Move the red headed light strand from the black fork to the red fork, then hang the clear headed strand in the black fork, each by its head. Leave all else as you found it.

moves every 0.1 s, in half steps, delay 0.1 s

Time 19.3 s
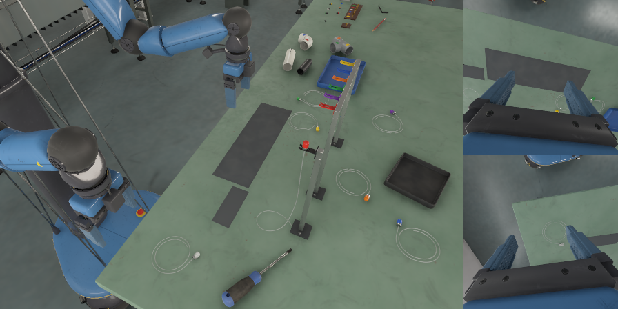C547 R433650337500600500543500590094e364616370 L502650447500600500543500590094e427609468

hold
R500504500 L500504500
R500516500e500518500 L500516500e500518500
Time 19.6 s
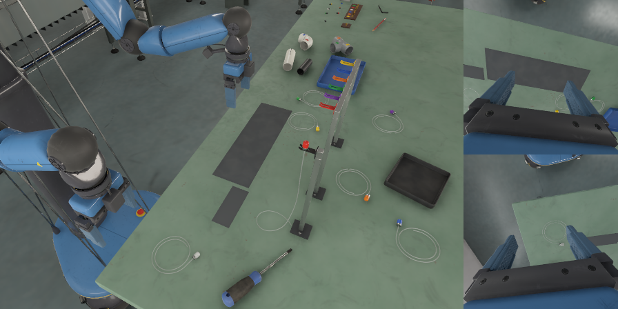C547 R433651337500600500543500590094e364616370 L502651447500600500543500590094e427609468

R499532502e500536500 L498534499e500536500
R500546500e499544502 L498546499e498544499
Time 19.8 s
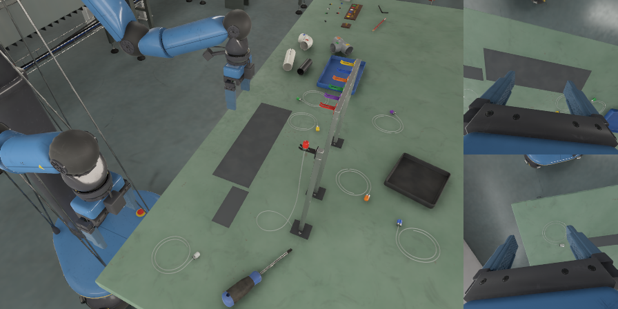C547 R433654337500600500543500590094e364620370 L502654447500600500543500590094e427613468

R500552500e497542501 L500552500e497542501
R500546500e497540501 L500546500e500540500
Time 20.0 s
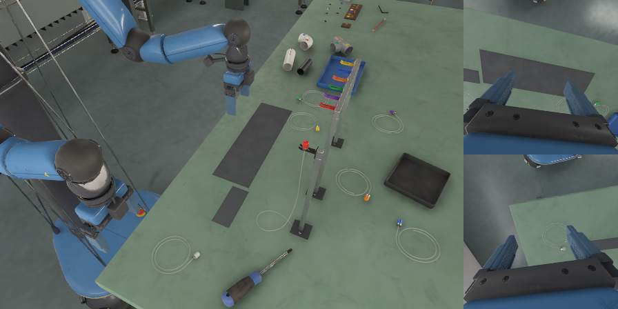C547 R433660337500600500543500590094e364625370 L502660447500600500543500590094e426618468

R500538500e500540500 L500538500e500540500
R500536500e500540500 L500536500e500540500
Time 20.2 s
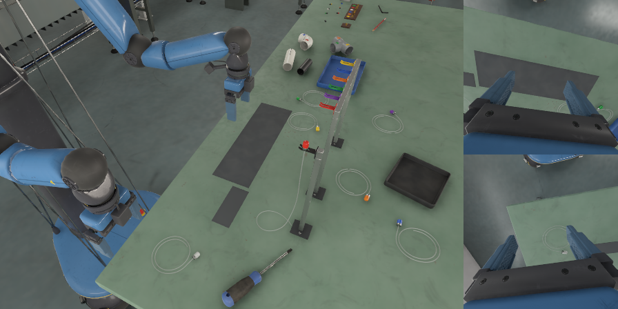C547 R433665337500600500543500590094e364629370 L502665447500600500543500590094e427623468

R500538500e500540500 L500538500e500540500
R500534500e500540500 L500532500e502540501
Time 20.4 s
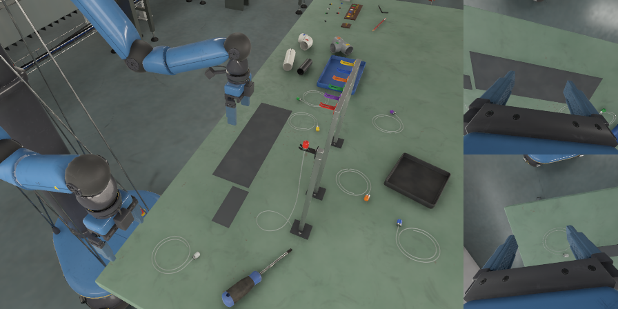C547 R433669337500600500543500590094e364634370 L502669447500600500543500590094e427627468

R500520500e503532499 L500518500e503532499
hold
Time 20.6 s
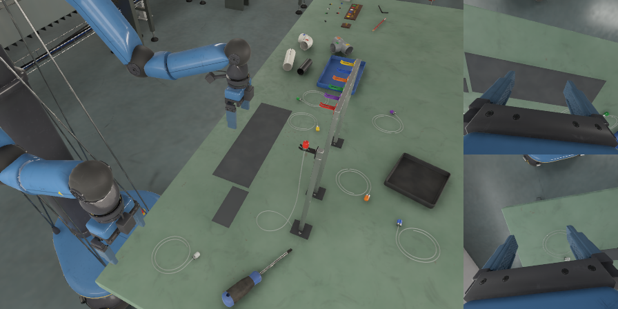C547 R433672337500600500543500590094e364638370 L502672447500600500543500590094e427631468

hold
hold
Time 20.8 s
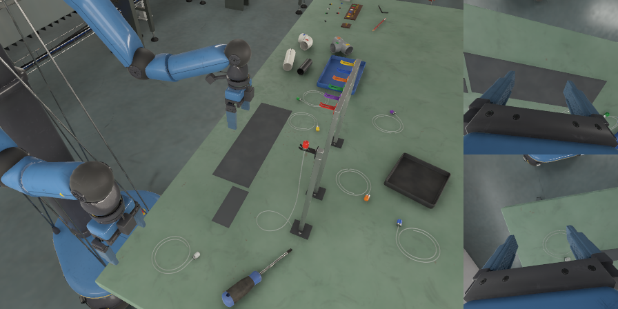C547 R433672337500600500543500590094e364638369 L502671447500600500543500590094e427631468

hold
hold
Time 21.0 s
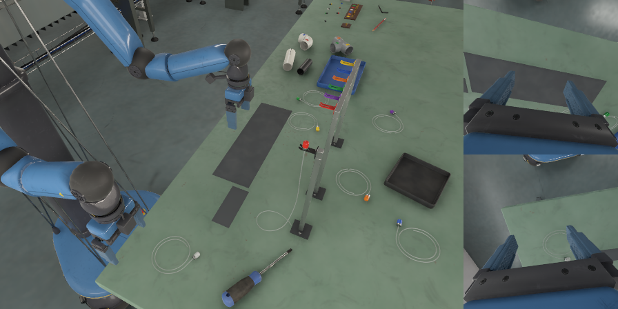C547 R433672337500600500543500590094e364638369 L502671447500600500543500590094e427631468

L503490484499500497460
L509476467496500492460
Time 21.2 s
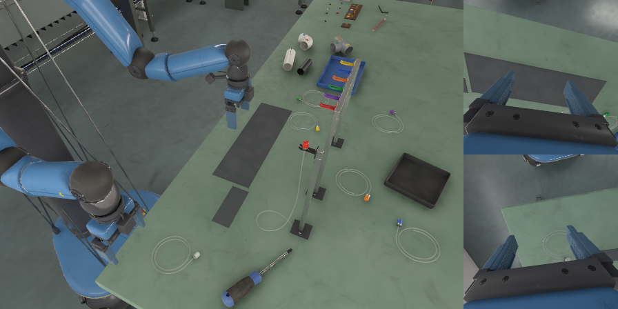C547 R433672337500600500543500590094e364638369 L502671445501600500543500590094e427631467

L516462448496500488460
L519450432493500485500
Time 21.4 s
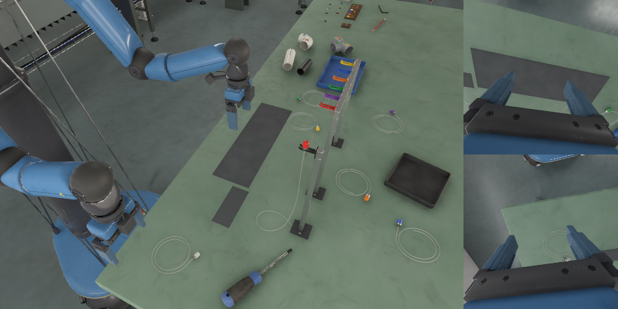C547 R433672337500600500543500590094e364638369 L505665438507600497543499590090e428630465

L520444422491500484500
L520440418491502484460
